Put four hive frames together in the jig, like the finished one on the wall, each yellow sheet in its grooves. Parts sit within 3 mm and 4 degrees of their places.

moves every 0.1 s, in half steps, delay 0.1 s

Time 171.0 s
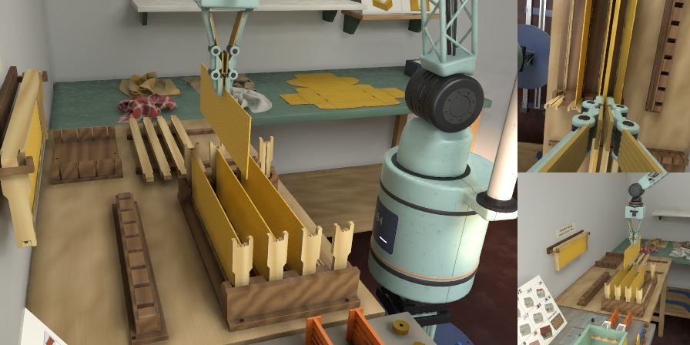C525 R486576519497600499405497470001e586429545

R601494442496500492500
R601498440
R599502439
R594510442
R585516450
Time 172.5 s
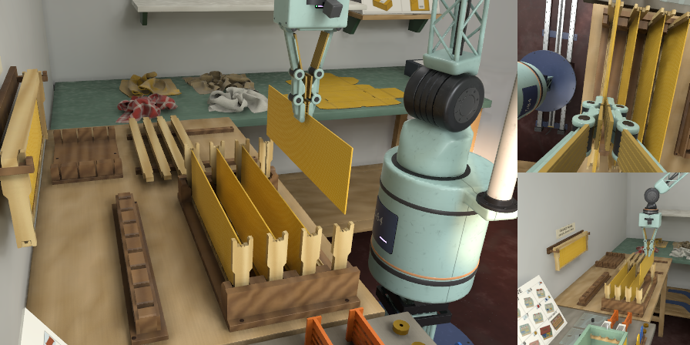C525 R525581495500600497405499470001e606427547

R498528499
R499524502
R499518502
R499512504
R499510504
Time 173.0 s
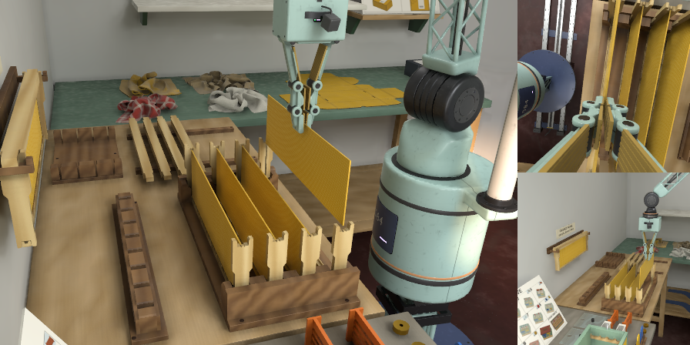C525 R525587495500600497405500470001e603427545

R499514502
R501520498
R501524496502500501500
R501526496504500501500
R499526496
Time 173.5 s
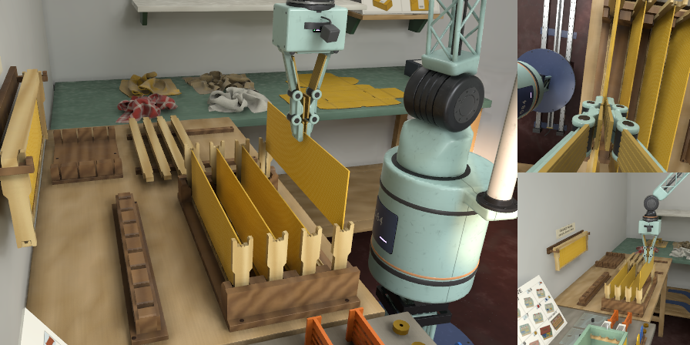C525 R525592495500600498405500470001e600427543

R501516496
hold
hold
R499500502
hold
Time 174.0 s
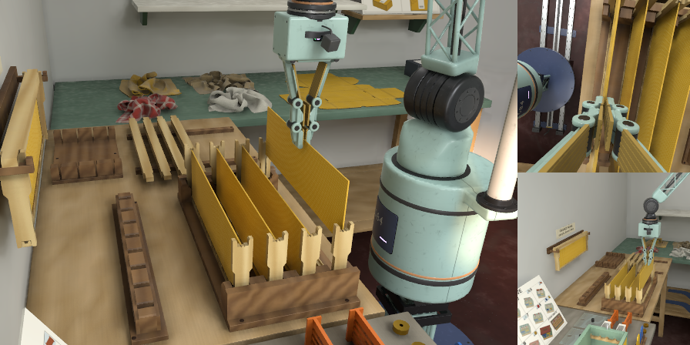C525 R525594495500600499405499470001e597428541

hold
hold
R500512500
R500526500
R498546499
R498556499
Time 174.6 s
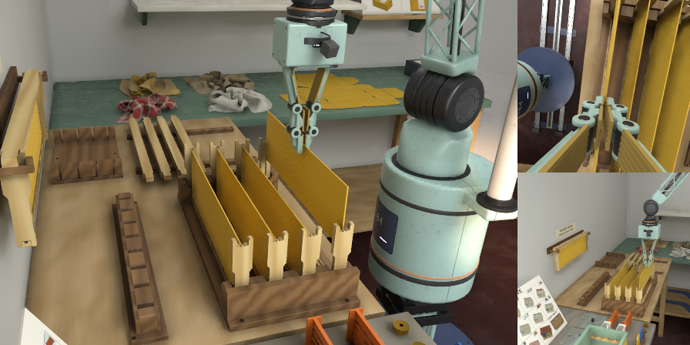C525 R525598495500600499405500470001e595428540

R500562500
R502560501
R500554500
R500546500
R500534500
